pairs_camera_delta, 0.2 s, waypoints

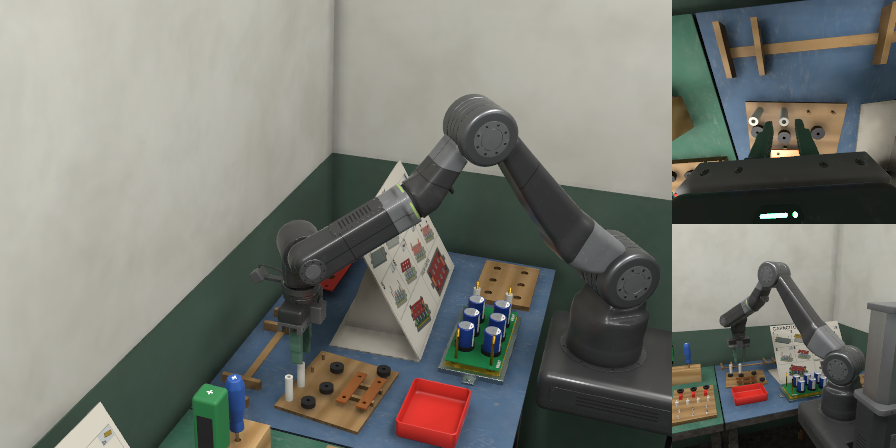R -66 240 1580, -2 90 43, 33 -40 85, 30. Base. Camera 1766, 2 -90 -43

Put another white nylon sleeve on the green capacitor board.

position x=-1 y=+17 z=+7 | base forward=+0 left=+0 turn_left=+0.0
